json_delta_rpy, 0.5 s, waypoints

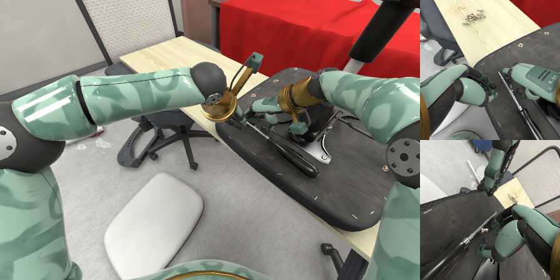R 473 -119 61, 6 -4 -100, 60 80 0, 9, tips 14 24 90, 15 54 91, 5 37 62. L 427 -68 116, 3 -72 -70, -71 -51 49, 0, tips 16 -42 101, 18 -58 106, 3 -53 105. Camera 132 2 417, 63 2 -78, 4 -100 0

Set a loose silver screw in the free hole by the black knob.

{"right": {"position": {"x": -3.7, "y": 3.5, "z": -2.0}, "thumb": {"thumb_x": 0.0, "thumb_y": -0.2, "thumb_z": 0.0}, "middle": {"middle_x": 0.0, "middle_y": 0.4, "middle_z": -0.6}}, "left": {"position": {"x": 0.0, "y": 0.2, "z": 0.0}, "thumb": {"thumb_x": 0.1, "thumb_y": 0.1, "thumb_z": 0.0}, "index": {"index_x": 0.0, "index_y": 0.1, "index_z": 0.0}, "middle": {"middle_x": 0.0, "middle_y": -0.1, "middle_z": -0.1}}}
